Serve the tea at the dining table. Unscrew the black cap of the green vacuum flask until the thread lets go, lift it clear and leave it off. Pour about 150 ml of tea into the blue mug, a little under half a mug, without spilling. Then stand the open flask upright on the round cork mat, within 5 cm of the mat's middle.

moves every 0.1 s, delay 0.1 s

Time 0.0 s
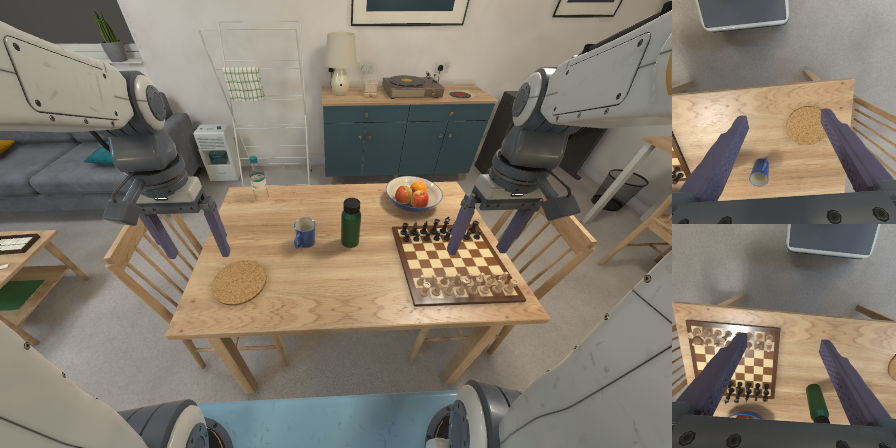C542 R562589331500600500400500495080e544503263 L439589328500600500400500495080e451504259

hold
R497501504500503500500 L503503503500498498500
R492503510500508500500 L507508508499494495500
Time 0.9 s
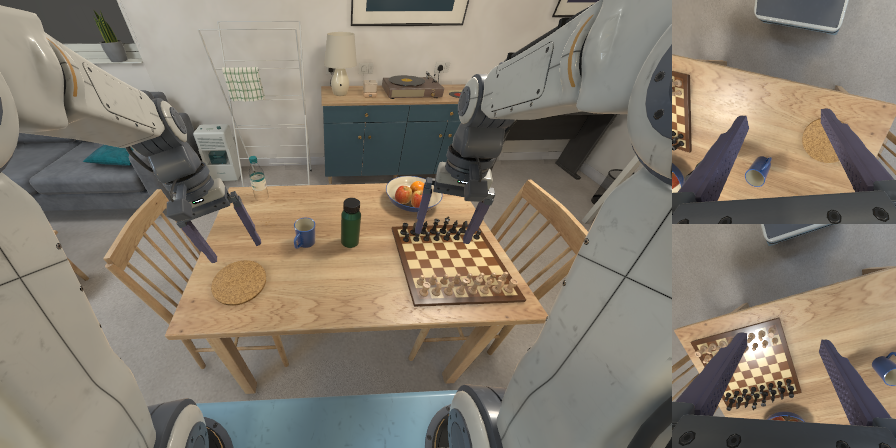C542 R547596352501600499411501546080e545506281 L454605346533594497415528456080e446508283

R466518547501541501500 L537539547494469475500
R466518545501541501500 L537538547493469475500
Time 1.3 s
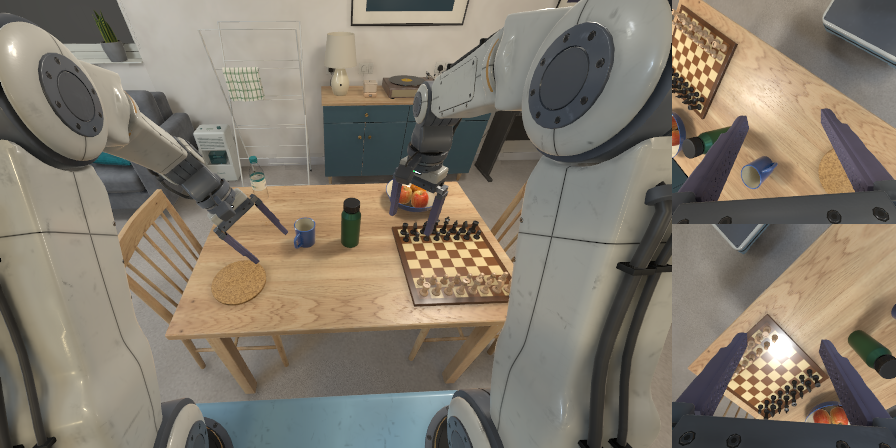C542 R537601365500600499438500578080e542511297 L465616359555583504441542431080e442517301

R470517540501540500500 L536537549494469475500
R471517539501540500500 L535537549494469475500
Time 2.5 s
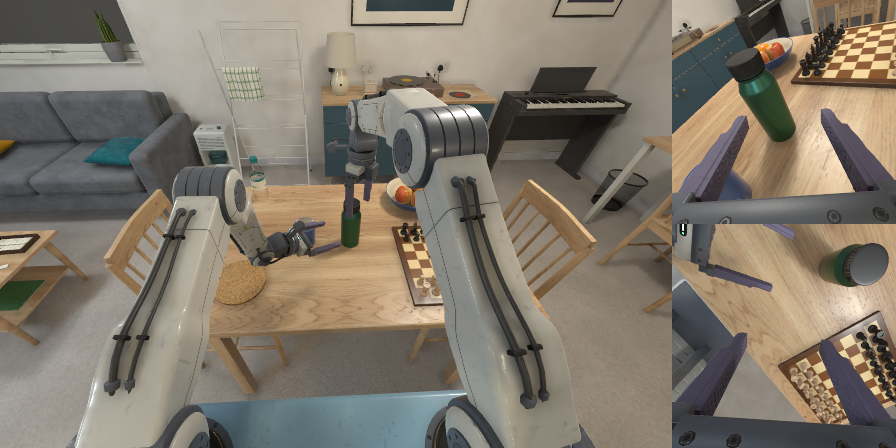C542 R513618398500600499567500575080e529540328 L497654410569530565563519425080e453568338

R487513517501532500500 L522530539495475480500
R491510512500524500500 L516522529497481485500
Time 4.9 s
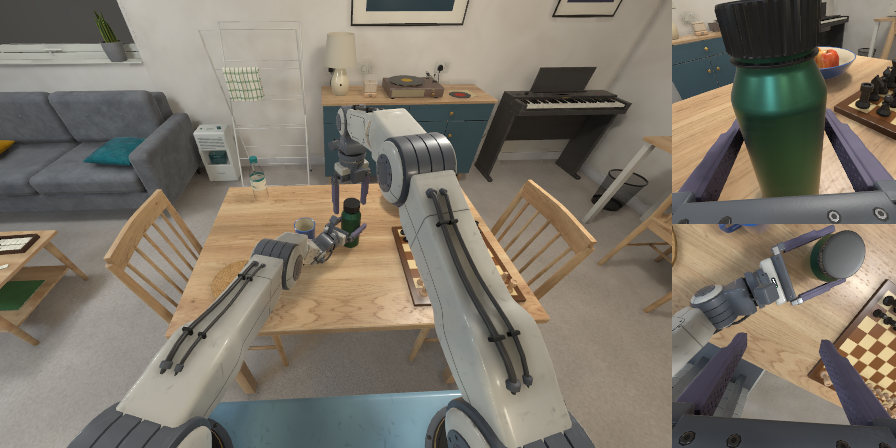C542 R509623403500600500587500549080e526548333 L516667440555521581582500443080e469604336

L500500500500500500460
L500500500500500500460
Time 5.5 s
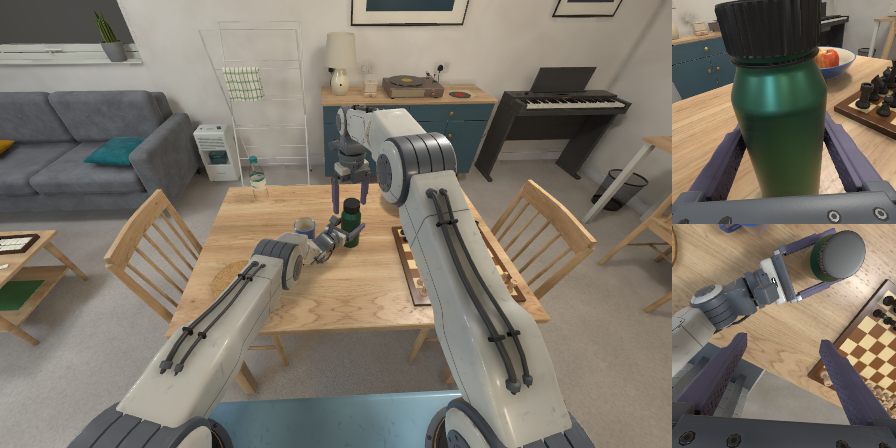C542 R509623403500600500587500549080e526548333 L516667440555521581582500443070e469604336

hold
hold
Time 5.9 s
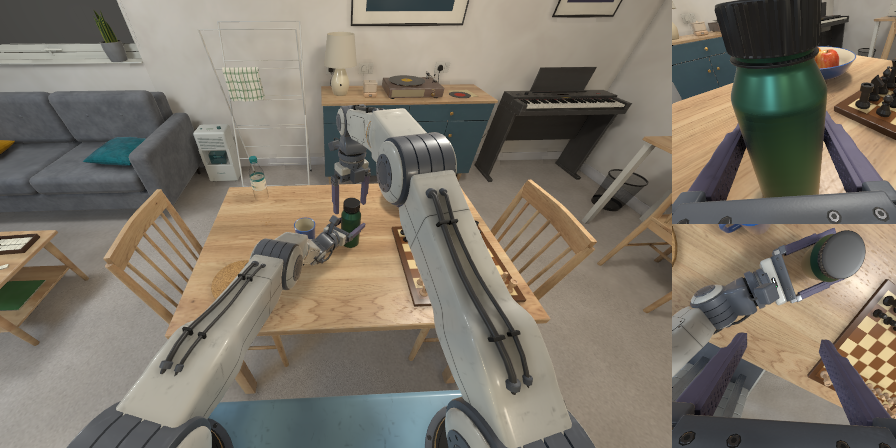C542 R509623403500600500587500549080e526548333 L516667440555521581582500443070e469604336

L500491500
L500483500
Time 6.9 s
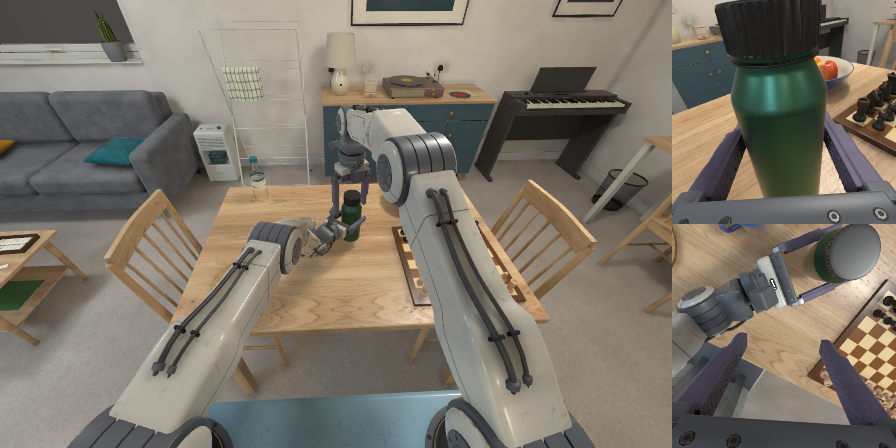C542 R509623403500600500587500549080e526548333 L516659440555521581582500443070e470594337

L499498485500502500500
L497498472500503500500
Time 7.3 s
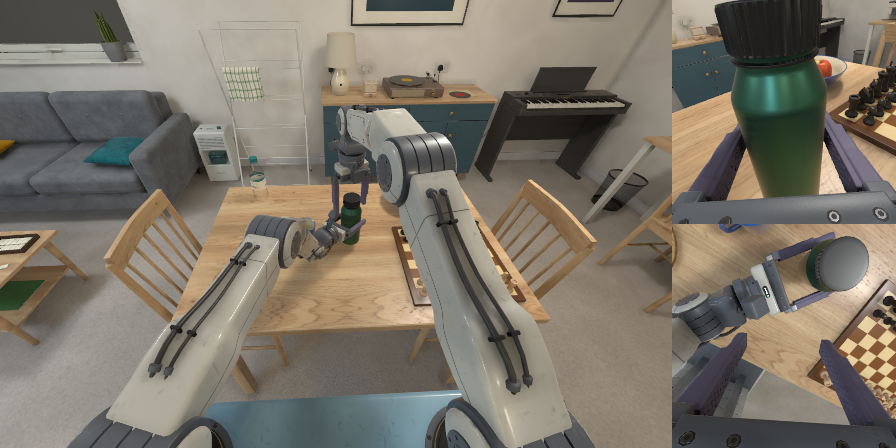C542 R509623403500600500587500549080e526548333 L516659432558521579581500441070e469587338

R500501499 L495498448500507500500
R500505499 L495498448500507500500
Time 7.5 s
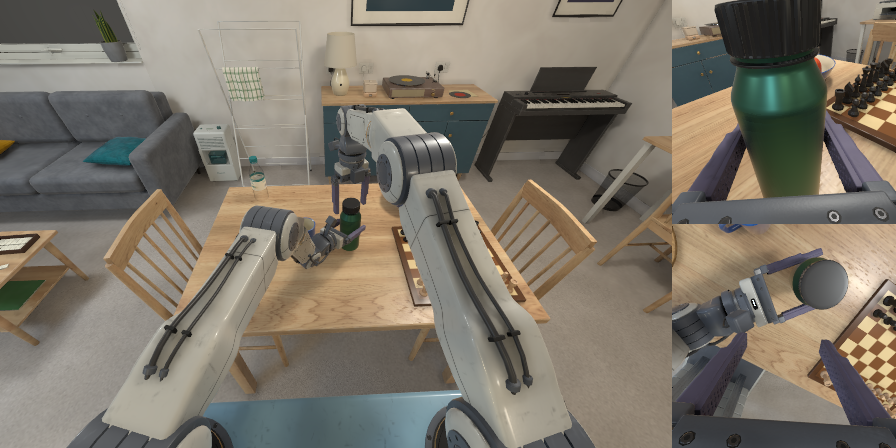C542 R509623403500600500587500549080e526548333 L515659423561521577579500438070e469582338

R500511499 L496498452500506500500
R500520500 L497499464500505500500
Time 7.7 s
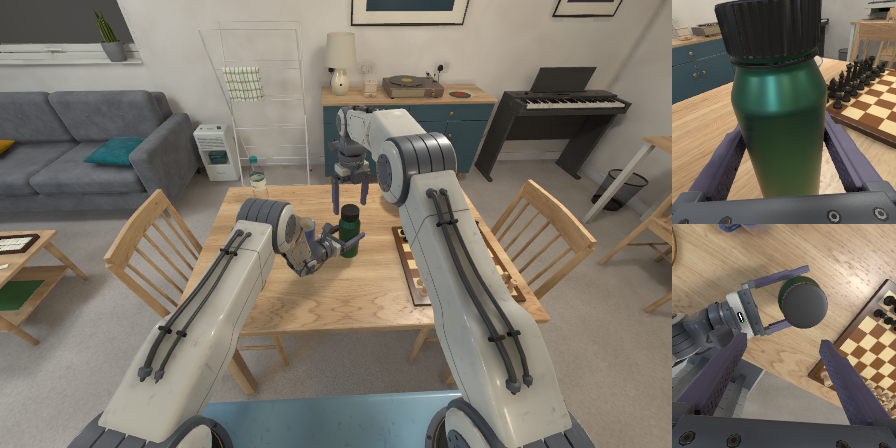C542 R509624403500600500587500549080e526548333 L514659415563521574576500435070e468578338

R500528500 L498499476
R500531500 L499499488
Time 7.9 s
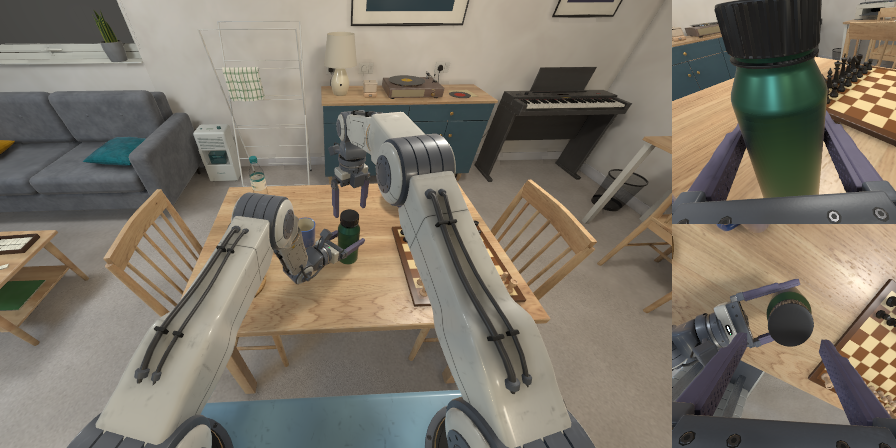C542 R509628403500600500587500549080e526550334 L514659410565521573575500434070e467577338

R500528500 L500499494
R500520500
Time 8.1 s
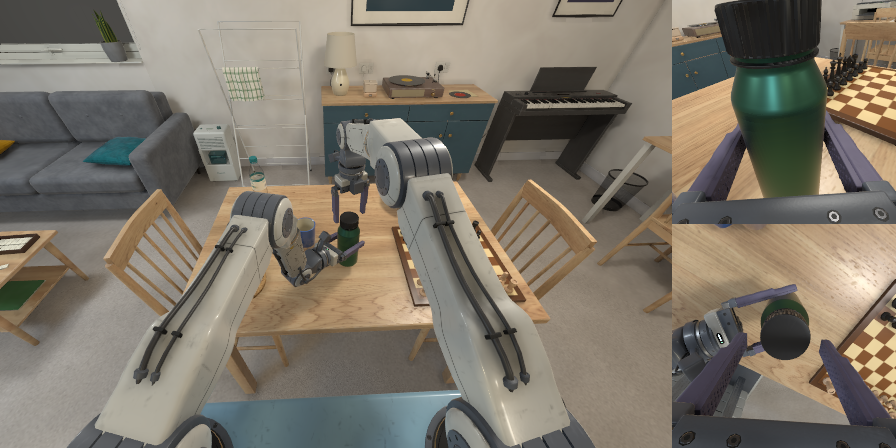C542 R509633403500600499587500549080e526551334 L514659409565521573575500433070e467576338

R500513500
hold
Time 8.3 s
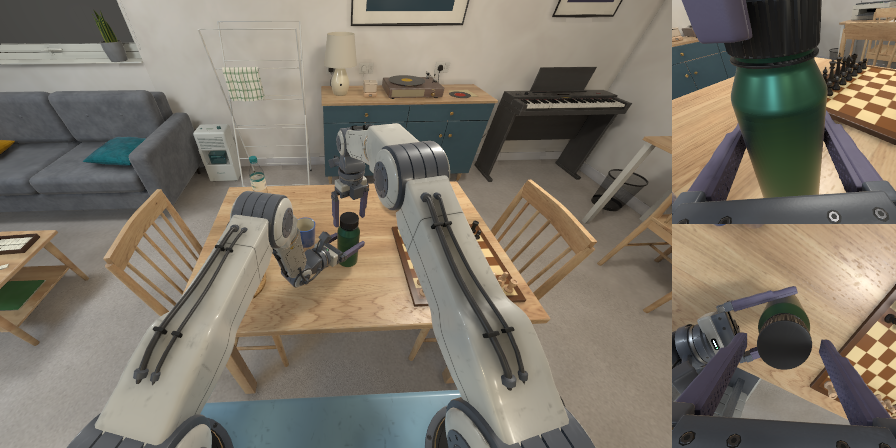C542 R509636403500600500587500549080e526552335 L514659409565521573574500433070e467576338

R500503500
hold
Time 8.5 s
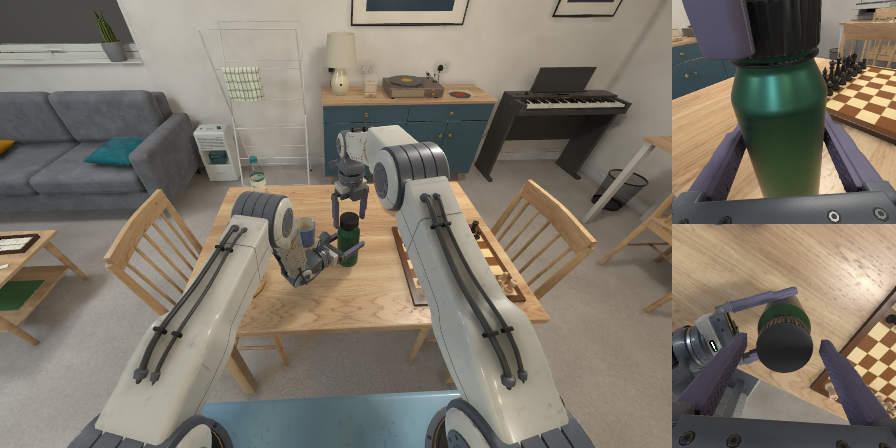C542 R509637403500600500587500549080e526553335 L514659409565521573574500433070e467576338

R500500500500500500460
R500500500500500500460
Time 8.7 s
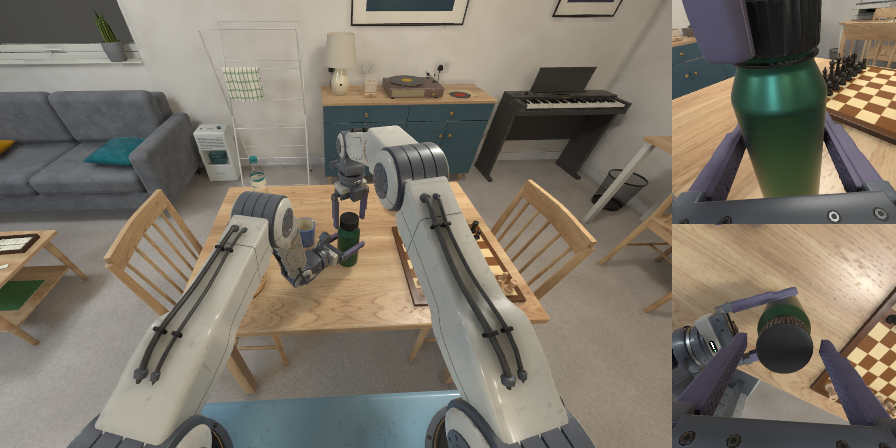C542 R509637403500600500587500549078e526553335 L514659409565521573574500433070e467576338

R500499499500500500460
R500500499500500500490
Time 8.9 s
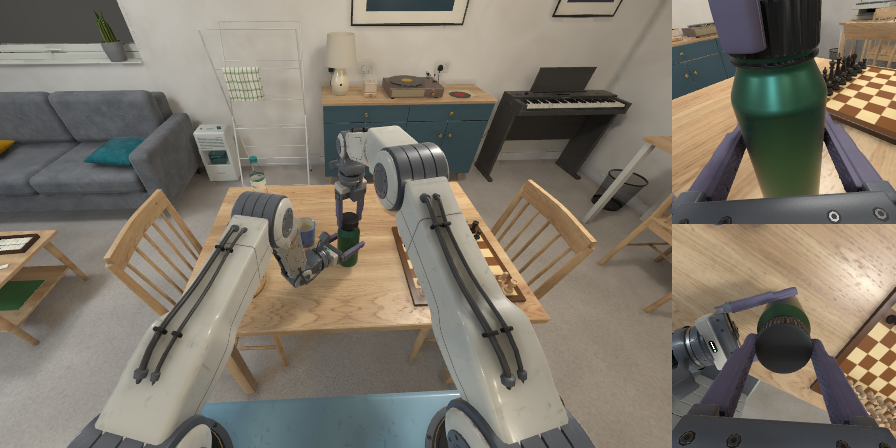C542 R509637403500600500587500549057e526553335 L514659409565521573574500433070e467576338

R500499499500500500490
R500500500500500500490
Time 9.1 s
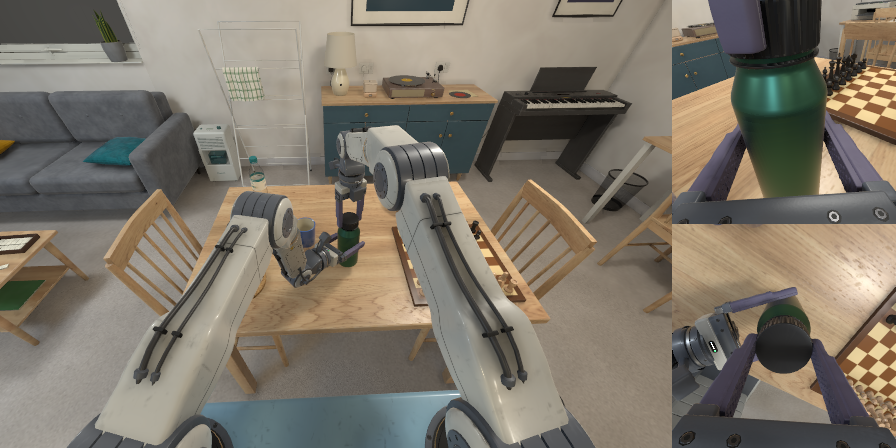C542 R509637403500600500587500549057e526553335 L514659409565521573574500433070e467576338

hold
hold
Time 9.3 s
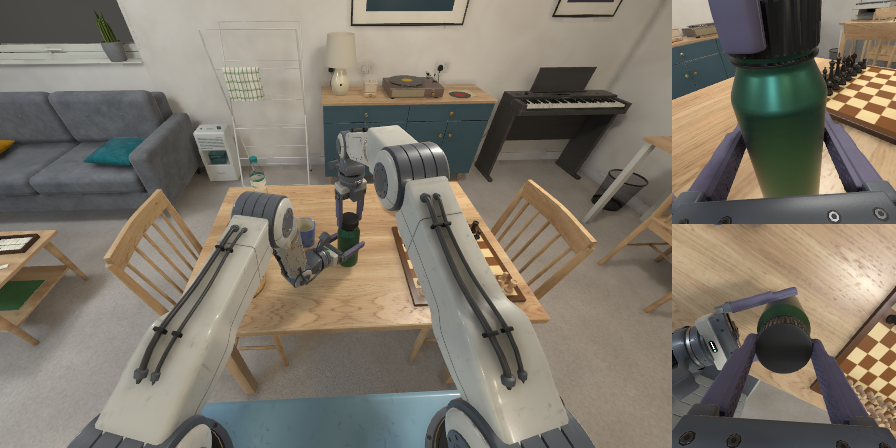C542 R509637403500600500587500549057e526553335 L514659409565521573574500433070e467576338

hold
hold
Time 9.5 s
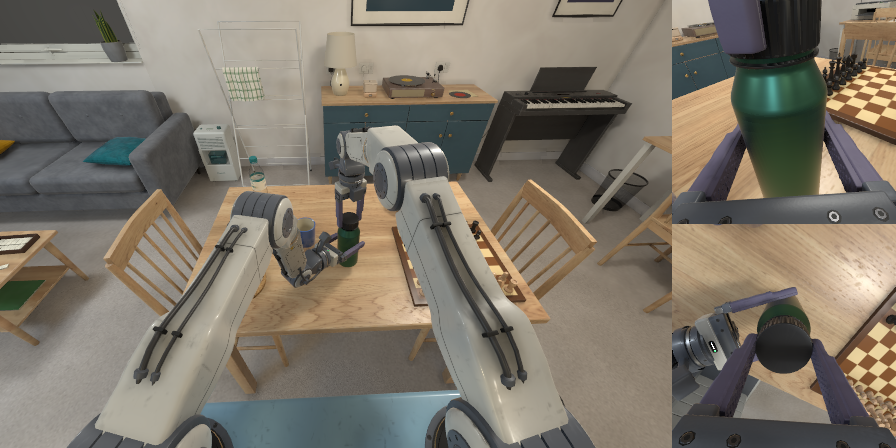C542 R509637403500600500587500549057e526553335 L514659409565521573574500433070e467576338

R500499499500496501500
R500499499500492501500
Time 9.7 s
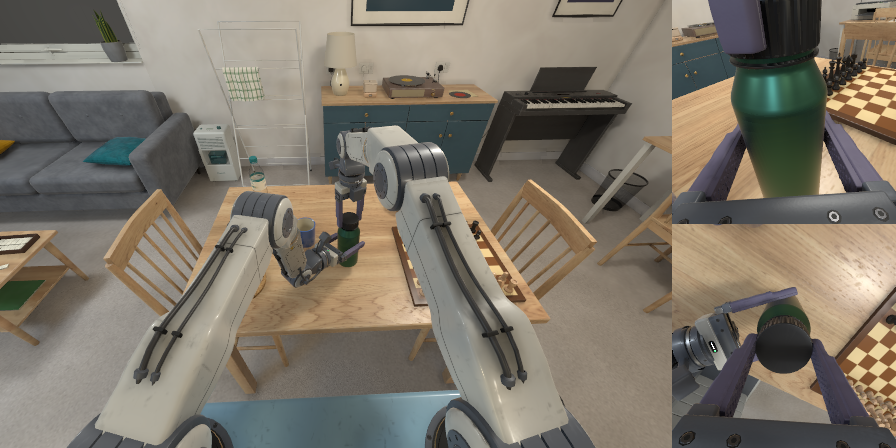C542 R509637403500600500587500549057e526553335 L514659409565521573575500433070e467576338

R500499499500483500500
R500499499500473500500 L501499499500502499500
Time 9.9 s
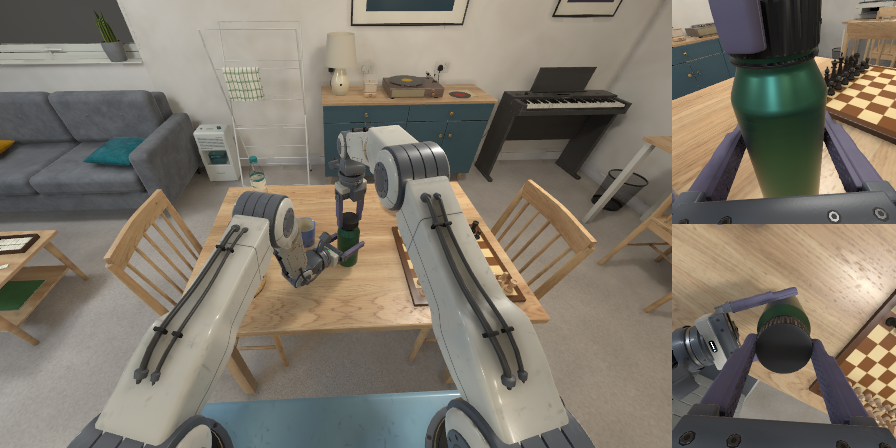C542 R509637403500600500585500553057e526552335 L513659409563521575576500435070e468576337

R500500499500459500500 L501499499
R500499500500448500500
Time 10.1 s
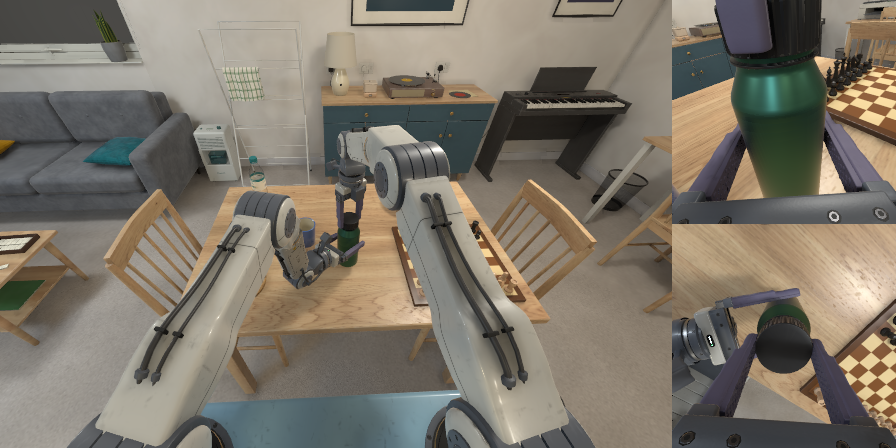C542 R509637403500600500569500573057e526552335 L514659409563521574576500435070e468576337

R500499500500439500500
R500499500500434500500
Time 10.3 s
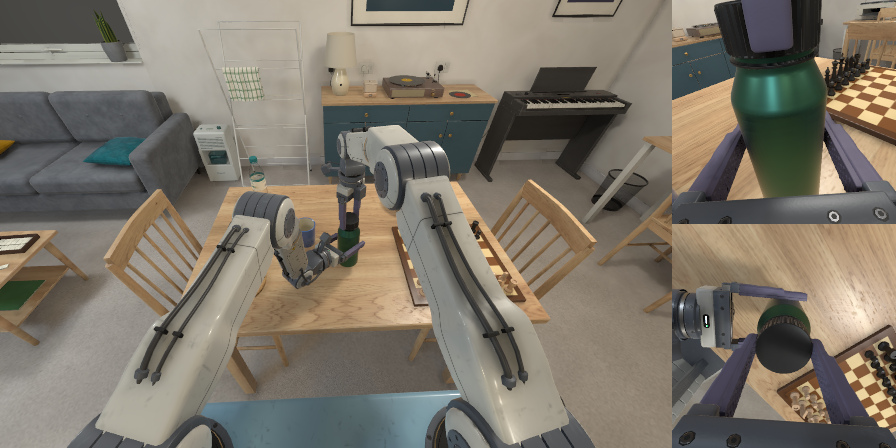C542 R509637403500600500547500588057e526552335 L514659409565521573575500434070e467576338

R500499499500433500500
R500499499500432500500
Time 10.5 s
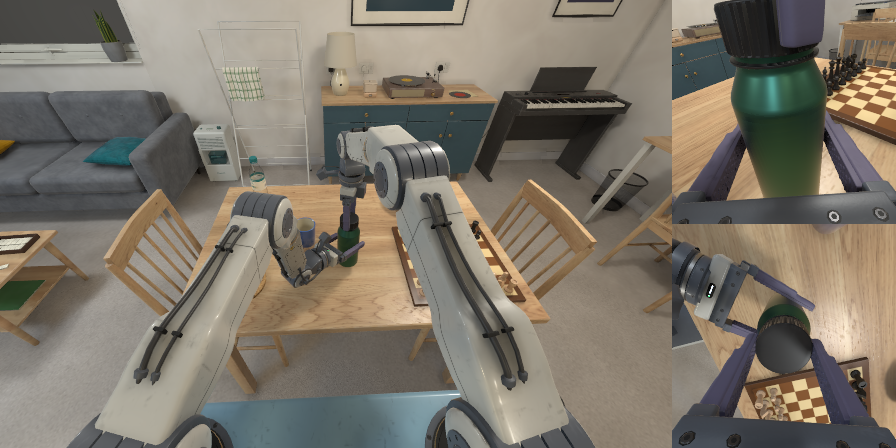C542 R509637403500600500510500599057e526552335 L514659409566521573574500433070e467576338

R500499499499431500500
R500499499499431500500
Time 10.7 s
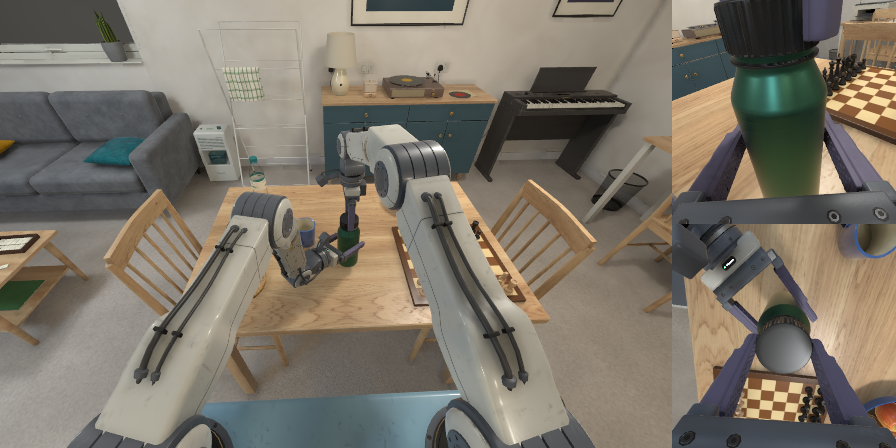C542 R509637403500600501471499596057e526552335 L514659409565521573574500433070e467576338

R500499499499431500500
R500499499500431500500
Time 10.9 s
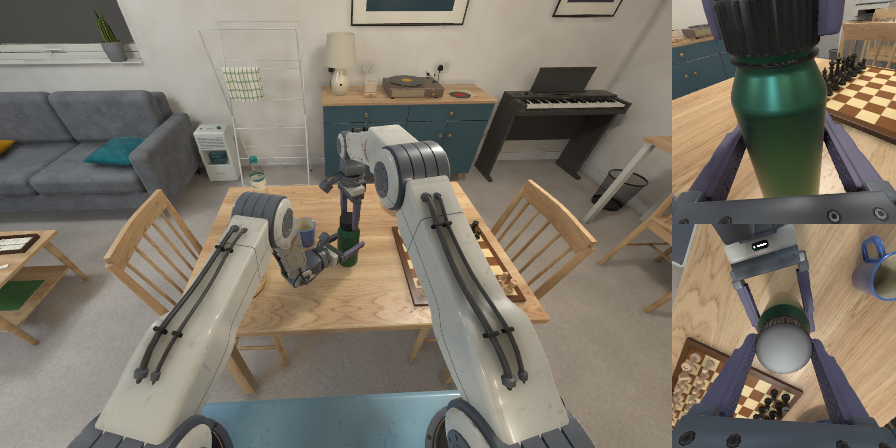C542 R509637403500600500436500577057e526552335 L514659409565521573574500433070e467576338

R500499499500431500500
R501499499499431500500
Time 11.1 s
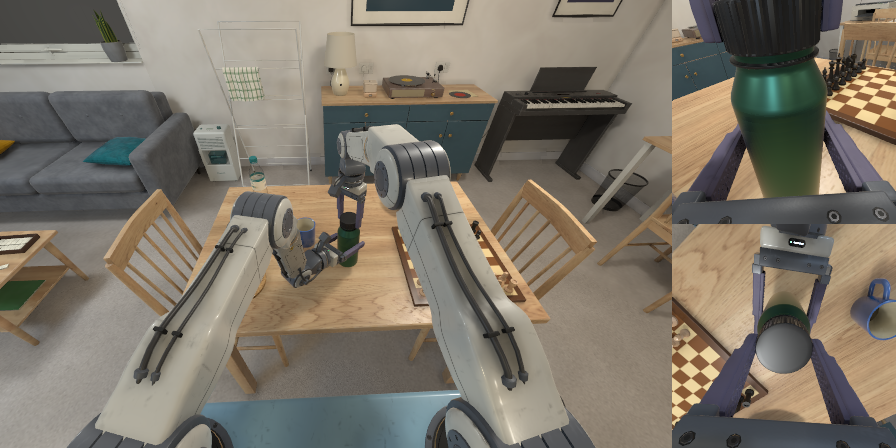C542 R509637403500600501407500537057e526552335 L514659409565521573574500433070e467576338

R501499499499431500500
R501499499500431499500
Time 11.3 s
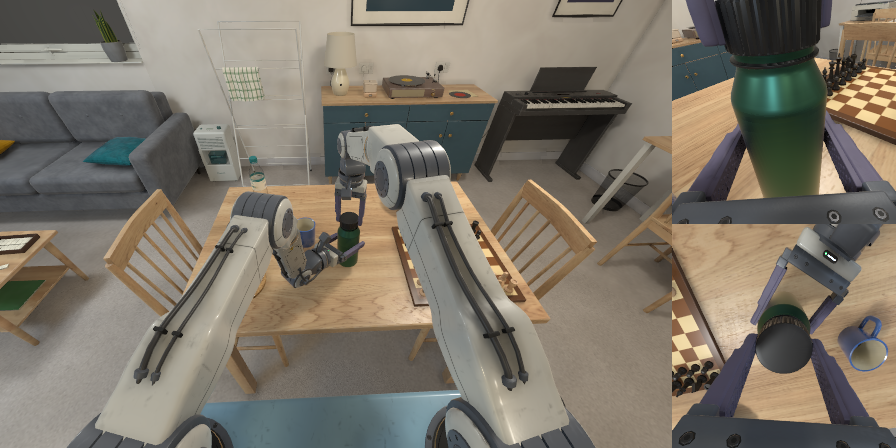C542 R509637403500600500400500509057e526552335 L514659409565521573574500433070e467576338

R500498499500431499500
R500498499500431499500
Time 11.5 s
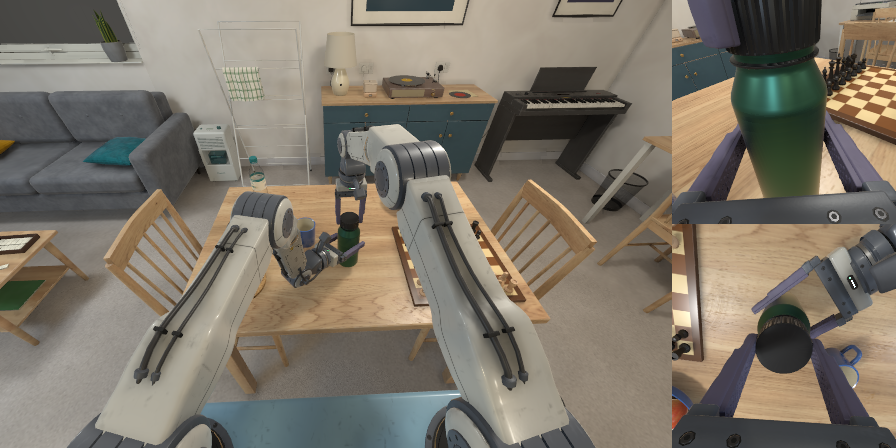C542 R509636403500600500405500469057e526552335 L514659409565521573574500433070e467576338

R500498499500431499500
R501498499500431500500
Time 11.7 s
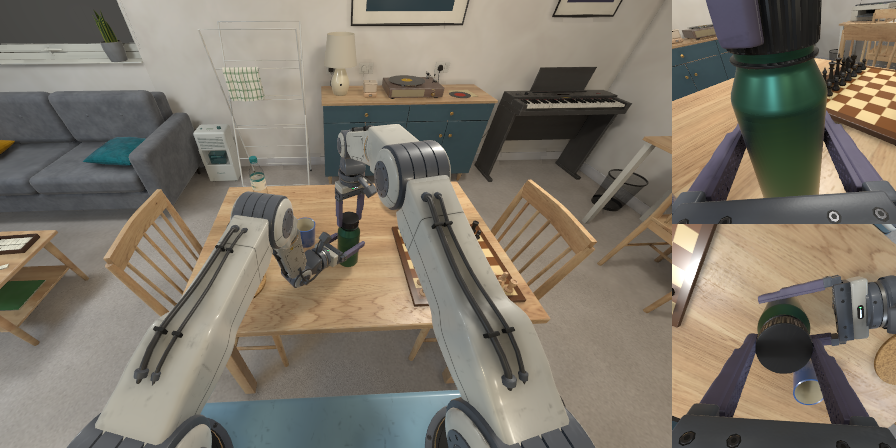C542 R509636403500600500424500435057e526552335 L514659409565521573574500433070e467576338

R501498499500431500500
R501498500500431499500
